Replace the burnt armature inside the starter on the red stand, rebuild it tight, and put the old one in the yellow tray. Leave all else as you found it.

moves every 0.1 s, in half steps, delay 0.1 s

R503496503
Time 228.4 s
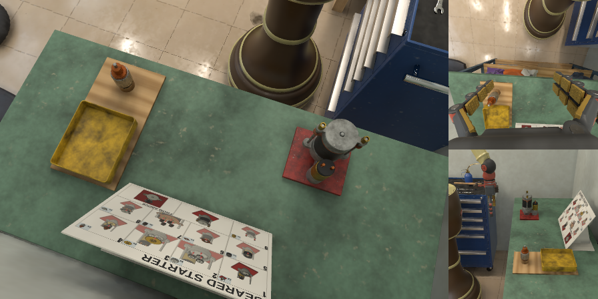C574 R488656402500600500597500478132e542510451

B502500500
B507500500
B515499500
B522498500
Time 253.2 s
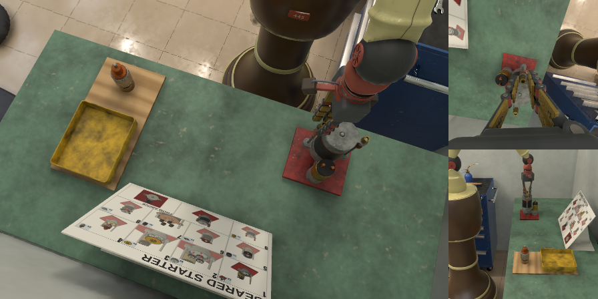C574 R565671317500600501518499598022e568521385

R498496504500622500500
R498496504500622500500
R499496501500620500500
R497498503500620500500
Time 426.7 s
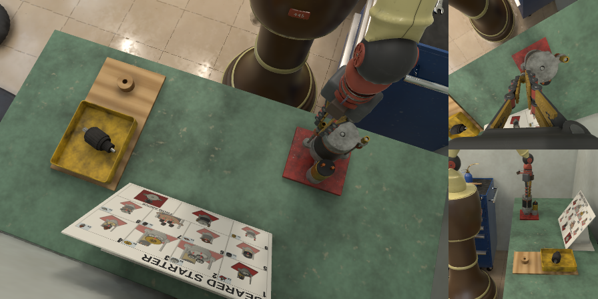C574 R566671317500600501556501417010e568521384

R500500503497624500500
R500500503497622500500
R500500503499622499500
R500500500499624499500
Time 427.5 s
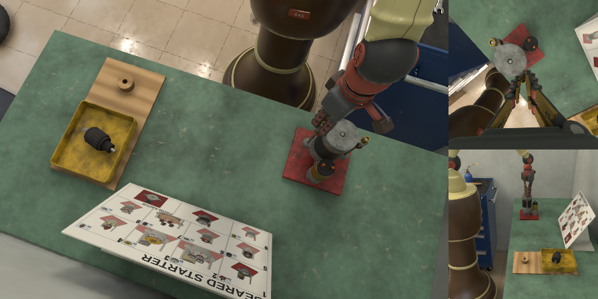C574 R566671317500600500410500457010e569521384

hold
hold
R500496503
hold
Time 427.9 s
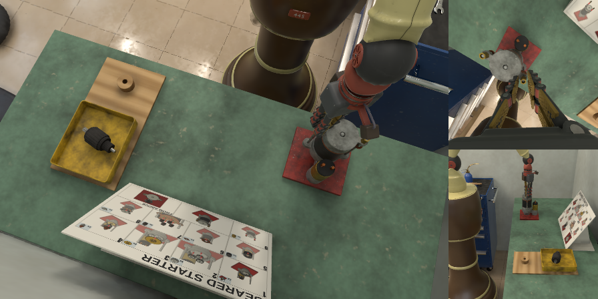C574 R566671317500600500405500470022e568521384

hold
hold
hold
R497498503500452500500
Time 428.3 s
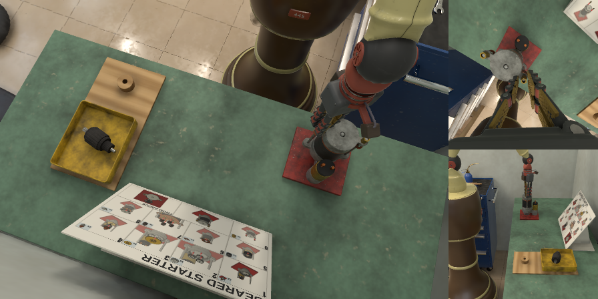C574 R566671317500600500405500470022e568520385

R497496503499404501500
R498496504499380501500
R500496503500378500500
R498498504501378501500
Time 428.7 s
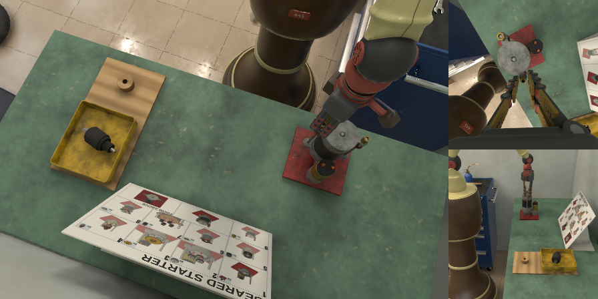C574 R566671317500600500452500412022e568520385

R497496503500380500500
R497496503500378500500
R497496503500378500500
R499498501500378500500
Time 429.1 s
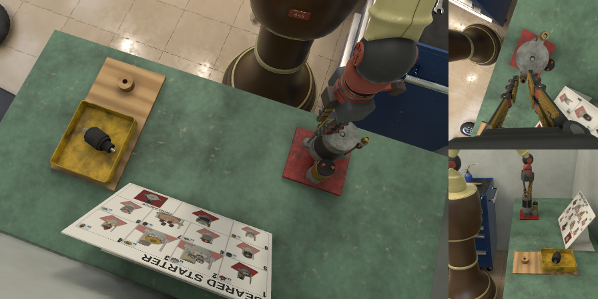C574 R566671317500600500536500407022e568520385

R499498501500378500500
R499496501500378500500
R497496503500378500500
R497496503499380501500
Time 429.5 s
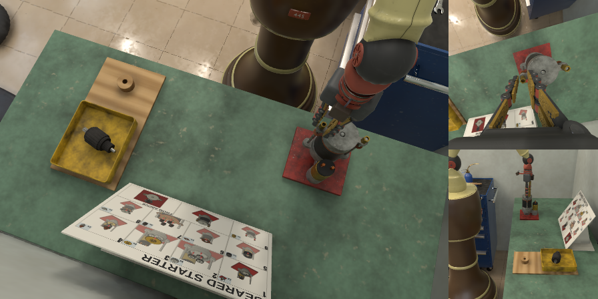C574 R566671317500600500595500468022e568520385

R497496503499380501500
R500496503500378500500
R500498503500378500500
R499498501500378500500
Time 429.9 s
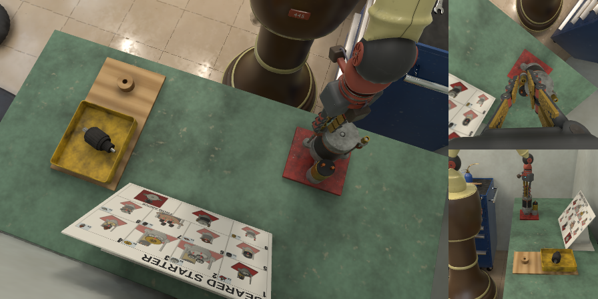C574 R566671317500600500586500551022e568520385

R499496501499378501500
R499496501499378501500
R500496503501378501500
R500496503501378501500
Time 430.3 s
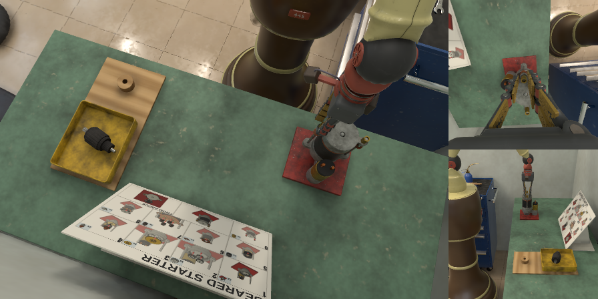C574 R566671317500600500515500599022e568521384

R500496503500378500500
R498498504500378500500
R498498504500388500478
R498496504500428500500
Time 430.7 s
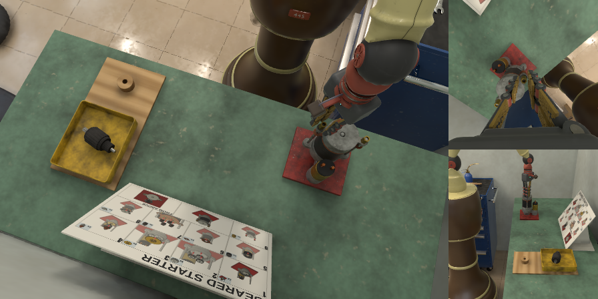C574 R566671317500600501436499577022e569521384

R500496503499470499500
hold
hold
R497496503
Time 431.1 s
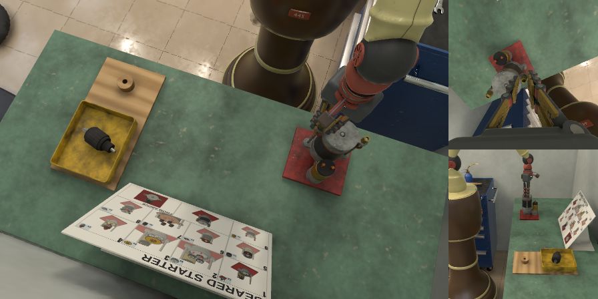C574 R566671317500600500426500567015e568520385

hold
hold
hold
hold
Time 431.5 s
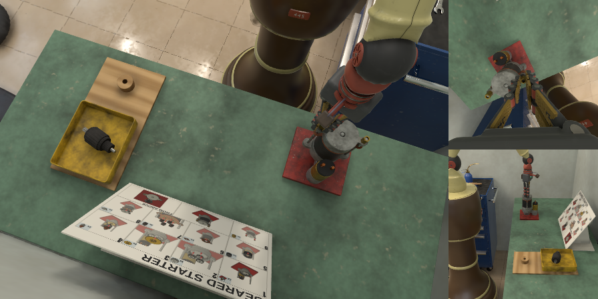C574 R566671317500600500426500568011e568520385

hold
hold
R499496501500550500500
R499496501500598500500
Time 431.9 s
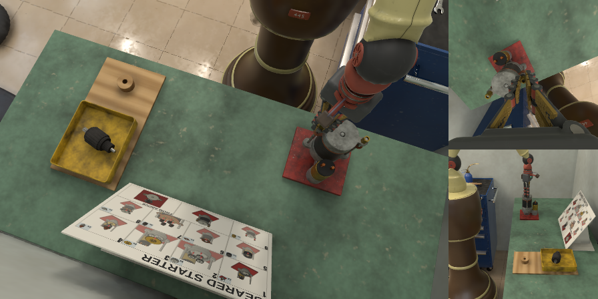C574 R566671317500600500435500576011e568521384

R499496501500620500500
R499496501500622500500
R499496501500622500500
R499496501500622500500
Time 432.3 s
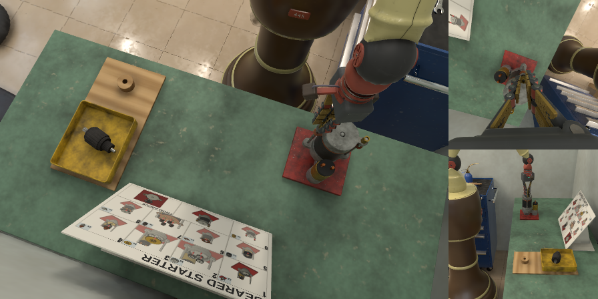C574 R566671317500600500515500599011e568521384

R499496501499622499500
R499496501499622499500
R499496501499622499500
R499496501500622500500
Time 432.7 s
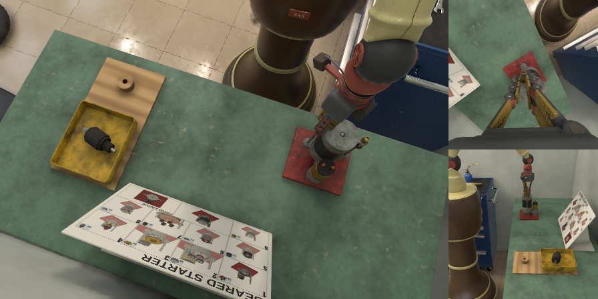C574 R566671317500600500585500552011e568521384

R500496503499622499500
R500496503499622499500
R500496503499622499500
R500496503499622499500
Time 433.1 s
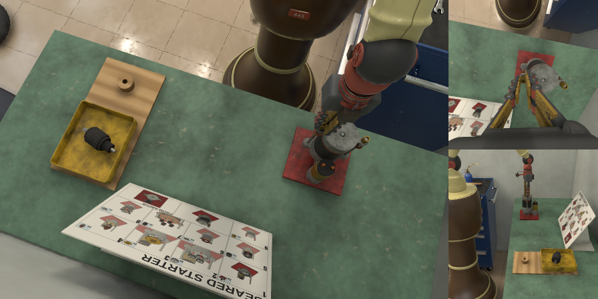C574 R566671317500600501595500468011e568521384

R500496503499622499500
R500496503499622499500
R500496503499622499500
R500496503499622499500
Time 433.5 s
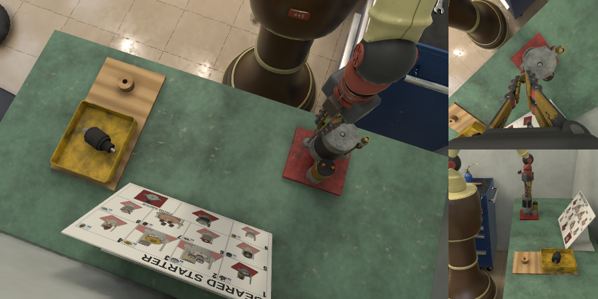C574 R566671317500600501536501407011e568521384

R500496503499622499500
R500496503499622499500
R499496501500622500500
R500496500499622501500
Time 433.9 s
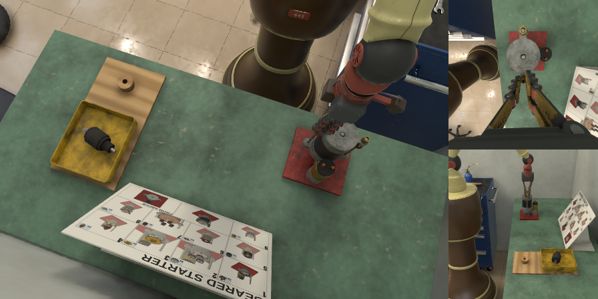C574 R566671317500600501452501412011e568521384

R499496501497622500500
R499496501497614500515
R499496501500574500511
hold
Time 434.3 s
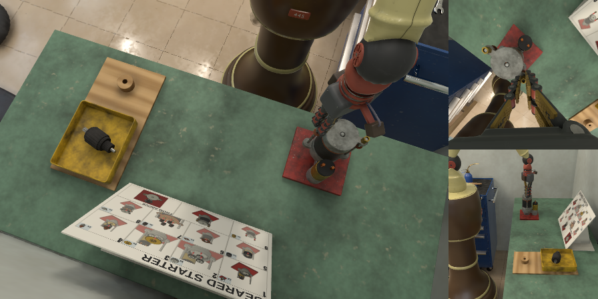C574 R566671317500600501405500469011e568521384

hold
hold
hold
hold
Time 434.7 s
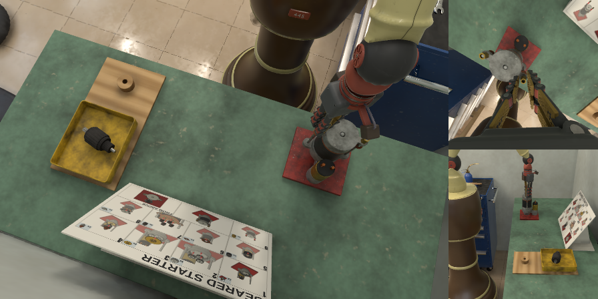C574 R566671317500600501405500470022e568521384

R498496504
hold
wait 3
R500498503500452500500
R498496504500404500500
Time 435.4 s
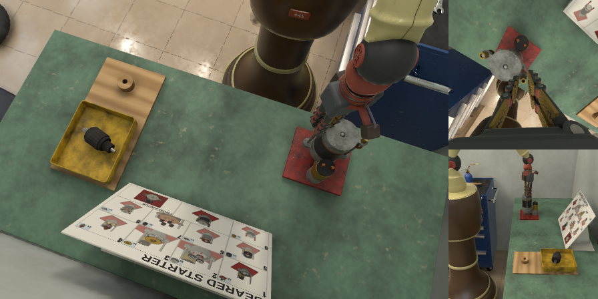C574 R566671317500600501405500468022e569521384

R498496504500380500500
R497496503499378499500
R497498503500378500500
R497496503500378500500
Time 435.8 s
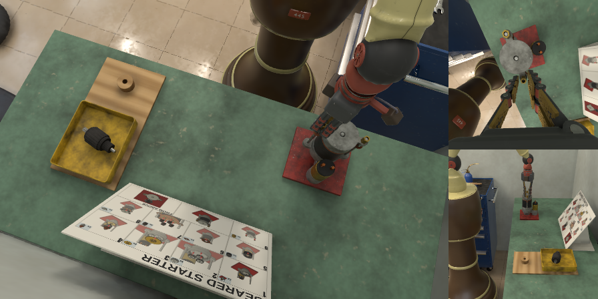C574 R566671317500600500462500408022e568520384

R500496503500378500500
R499496501500380500500
R497498503500380500500
R497496503500378500500
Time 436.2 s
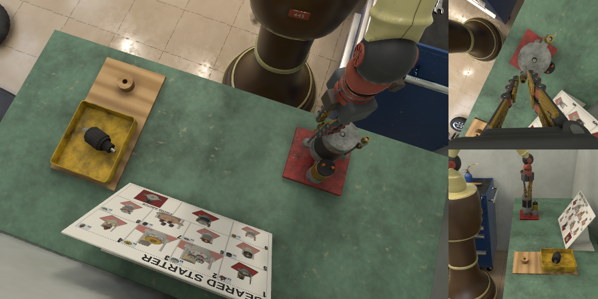C574 R566671317500600500546500411022e568520384

R497496503500378500500
R499496501500378500500
R499498501500378500500
R500498503500378500500
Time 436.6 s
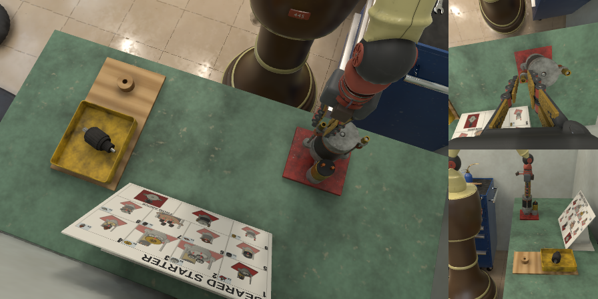C574 R566671317500600500598500478022e568521384

R498496504500378500500
R498496504499378501500
R499496501499378501500
R499498501500378500500
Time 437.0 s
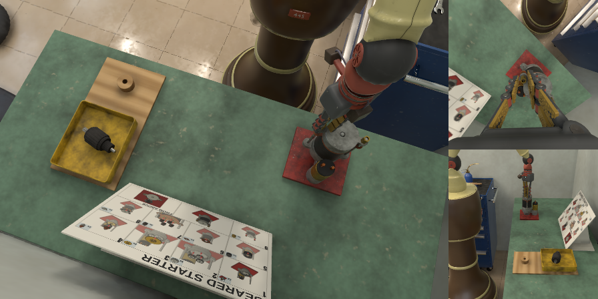C574 R566671317500600500579500561022e568520385

R499496501500380500500
R499498501500380500500
R500496503500378500500
R500496503500378500500
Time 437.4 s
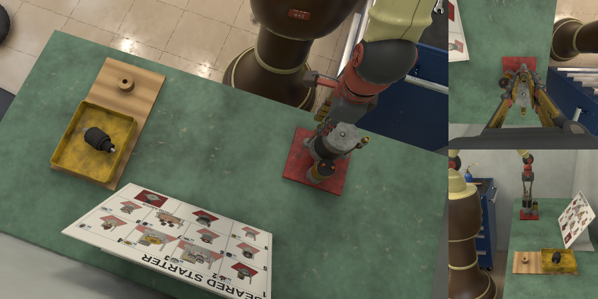C574 R566671316500600500505500600022e568521384

R500496503499378501500
R498498504499386501478
R498496504500426500500
hold
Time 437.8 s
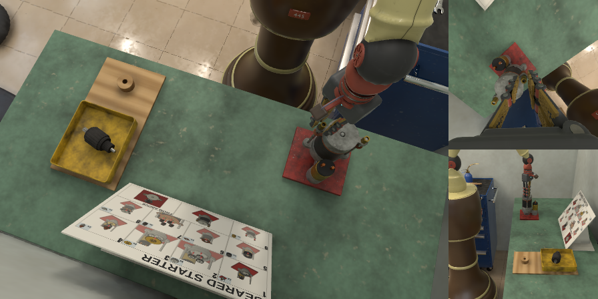C574 R566671317500600500436500577022e569521384

R499496501500496500500
hold
hold
hold
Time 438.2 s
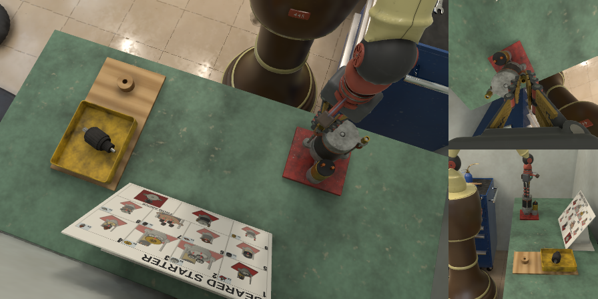C574 R566671317500600500426500568012e568521384

hold
hold
hold
R499496501499548499500
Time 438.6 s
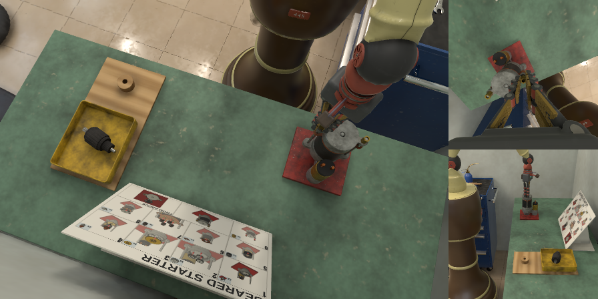C574 R566671317500600501426499568011e568521384

R499496501499598499500
R499496501500622500500
R499496501500622500500
R499496501499620499500
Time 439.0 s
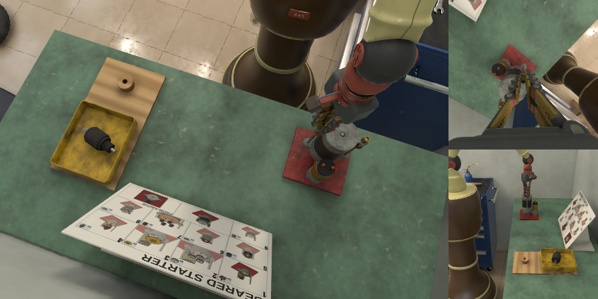C574 R566671317500600501483499599011e568521384

R499496501499620499500
R499496501500622500500
R499496501500622500500
R499496501499622499500
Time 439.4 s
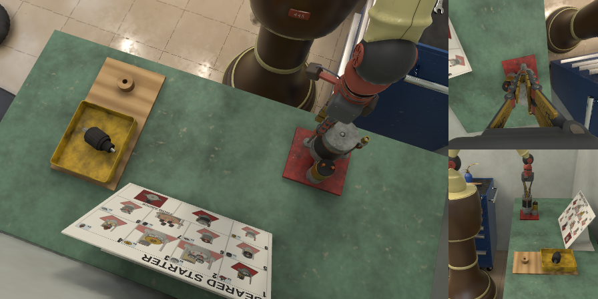C574 R566671317500600501564500576011e568521384

R499496501499622499500
R500496503499622499500
R500496503499622499500
R500496503499622499500
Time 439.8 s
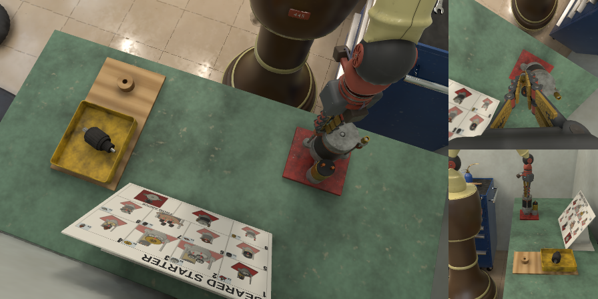C574 R566671317500600500600500500011e568521384

R500496503499622499500
R500496503499622499500
R500498503499622499500
R500498503499622499500
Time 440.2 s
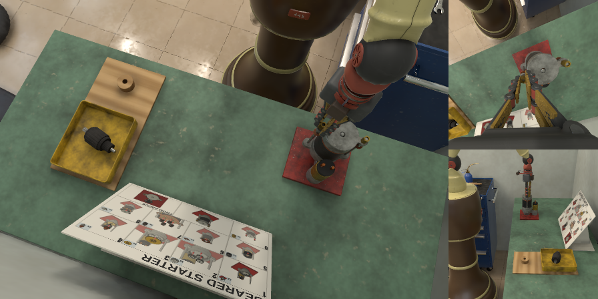C574 R566671317500600501564501423011e568521384

R500498503499622499500
R500498503499622499500
R500498503499622499500
R500498500500622500500
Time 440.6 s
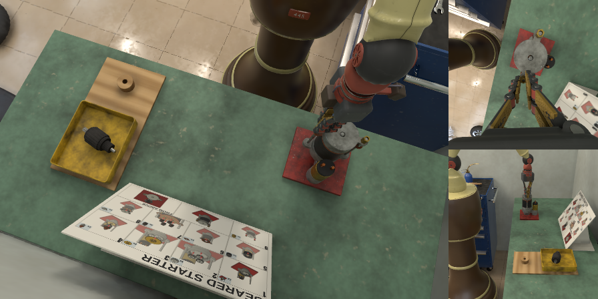C574 R566671317500600501482501402011e568521384

R500498500500622500500
R499498501497622500500
R499498501497614500514
R499496501499574499511
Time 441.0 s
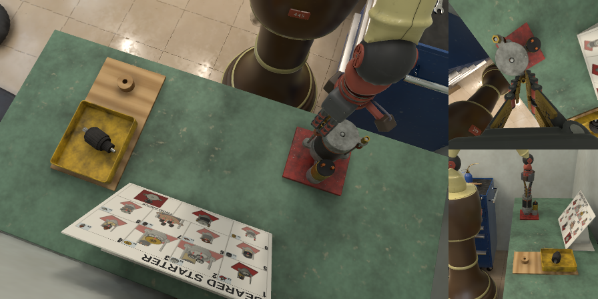C574 R566671317500600500413500450011e568521384

hold
R499496501500504500500
hold
hold
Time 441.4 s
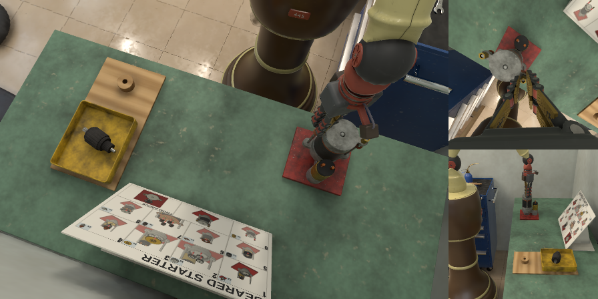C574 R566671316500600500404500471022e568521384

hold
hold
hold
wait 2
R500498503500452500500
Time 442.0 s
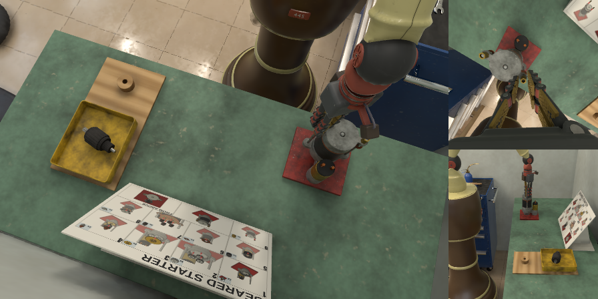C574 R566671317500600501405500470022e568521384

R498496504499404501500
R498496504499380501500
R498496504500378500500
R497496503500378500500
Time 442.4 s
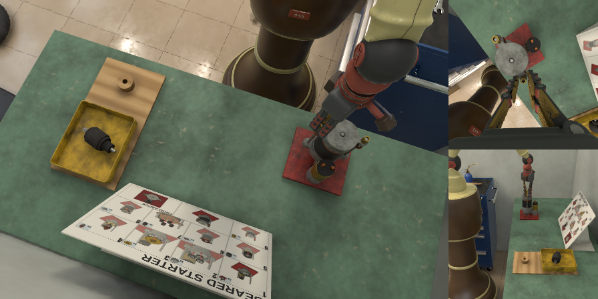C574 R566671317500600500442500418022e569520384

R497496500500378500500
R499498501500378500500
R499498501500378500500
R498496504500378500500
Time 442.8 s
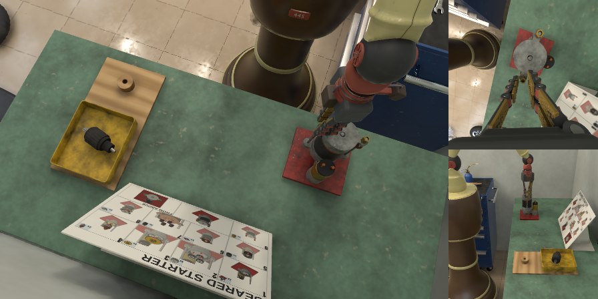C574 R566671317500600500526500403022e568521384

R497496503500378500500
R497496503500378500500
R497496503500378500500
R499496501499380501500
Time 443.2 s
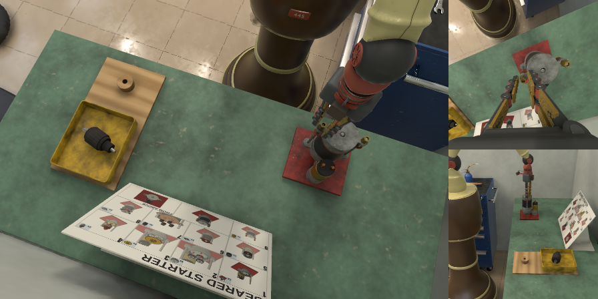C574 R566671317500600500591500458022e568521384

R499498501499380501500
R500498503501378501500
R500496503501378501500
R499496501500378500500
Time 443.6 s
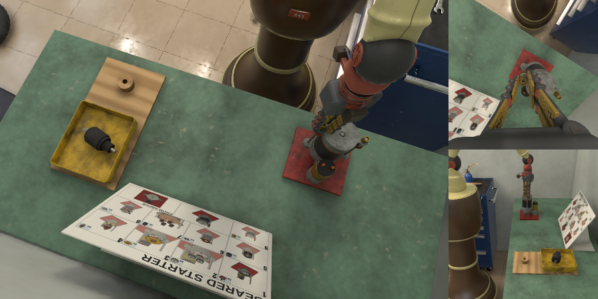C574 R566671317500600500591500542022e568521384

R497498503500378500500
R498498504500378500500
R500496503500378500500
R500496503500378500500
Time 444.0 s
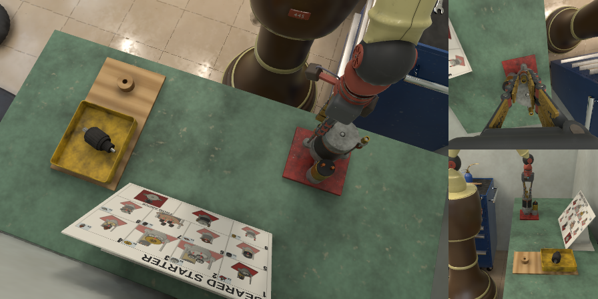C574 R566671317500600501526500597022e568521384

R500496503499378501500
R500498503500378500500
R500496503500386500478
R497496503500428500500
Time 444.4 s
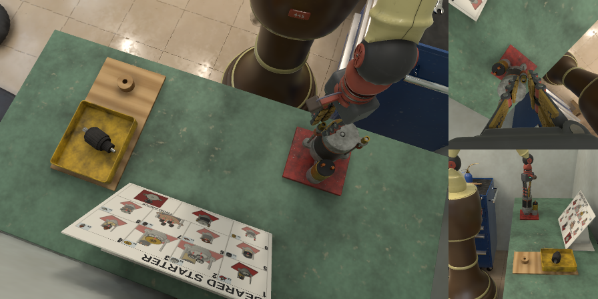C574 R566671317500600501443499582022e569521384

R498496504500472500500
hold
hold
hold
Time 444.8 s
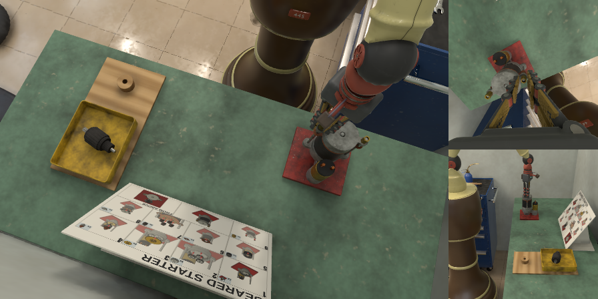C574 R566671317500600501426499568014e569521384

hold
hold
R499496501
hold
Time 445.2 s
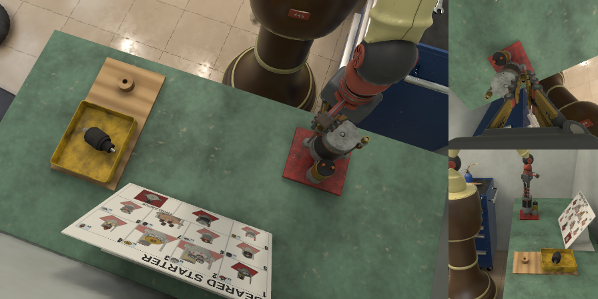C574 R566671317500600501426499568011e569521384

hold
hold
R499496501499548499500
R499496501499596499500
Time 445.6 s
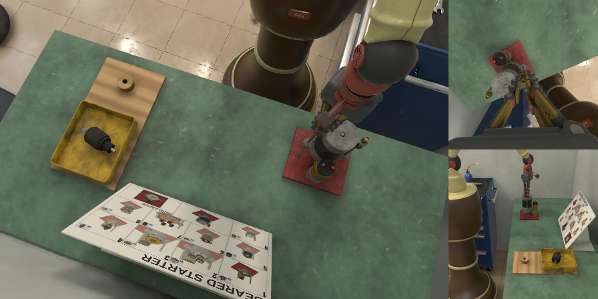C574 R566671317500600501435500576011e568521384

R499496501499620499500
R499496501500622500500
R499496501500622500500
R499496501500622500500
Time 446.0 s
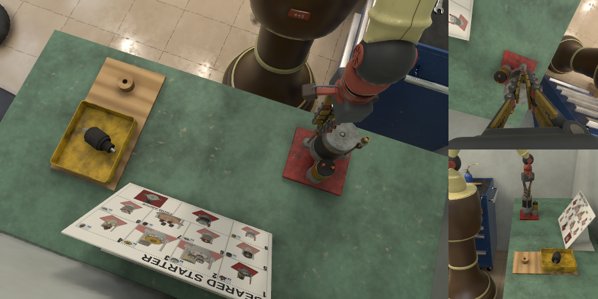C574 R566671317500600500505500600011e568521384

R499496501499622499500
R499496501499622499500
R499496501500622500500
R499496501500622500500
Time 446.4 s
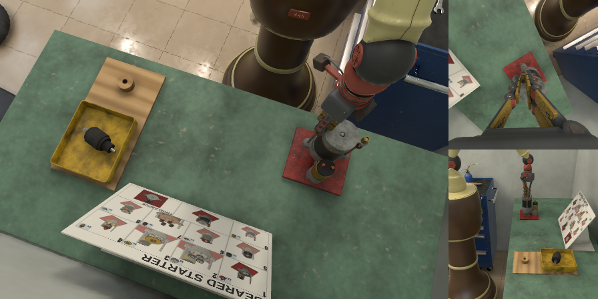C574 R566671317500600501586500551011e568521384

R500496503499622499500
R500496503499622499500
R500496503499622499500
R500496503499622499500
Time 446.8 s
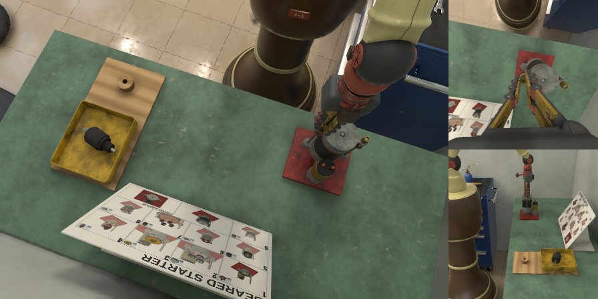C574 R566672317500600501595500467011e568521384

R500496503499622499500
R500496503499622499500
R500496503499622499500
R500496503499622499500
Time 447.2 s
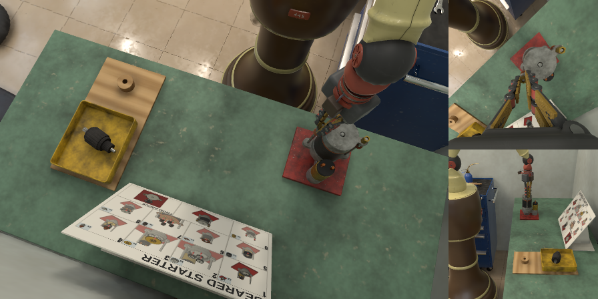C574 R566672317500600501536501407011e568521384

R500496503500622500500
R500496503500622500500
R499496501497620500500
R499496501497620500500
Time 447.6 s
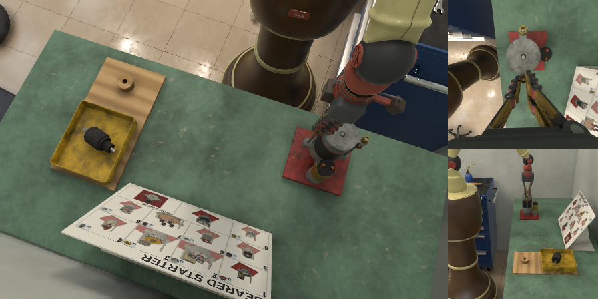C574 R566672317500600501452500412011e568521384

R500496500500622500500
R499496501500614500515
R499496501499574499511
hold
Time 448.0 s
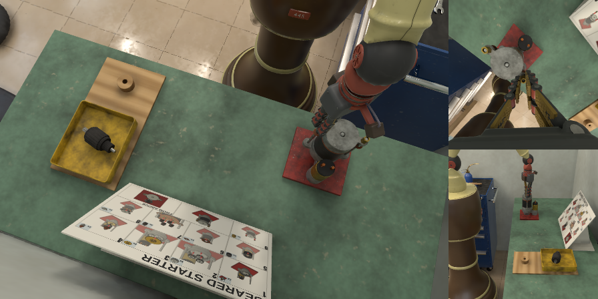C574 R566672317500600501405500468010e568521384

R499496501499504501500
R499496501499500501500
hold
hold
